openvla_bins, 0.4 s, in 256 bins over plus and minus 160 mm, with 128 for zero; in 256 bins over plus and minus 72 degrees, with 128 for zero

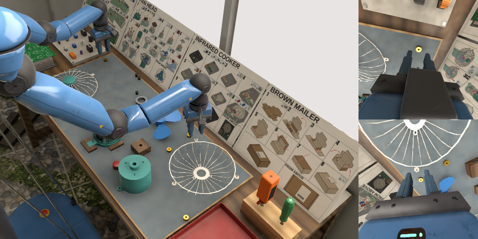R 62 42 1425, -4 72 69, -95 18 -24, 31. L -367 -335 1846, -3 72 69, 78 -41 47, 32. Base. Camera 1131, 3 -72 -70

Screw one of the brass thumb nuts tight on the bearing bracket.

128 130 130 128 128 128 85 128 129 130 128 128 128 87 128 128 128
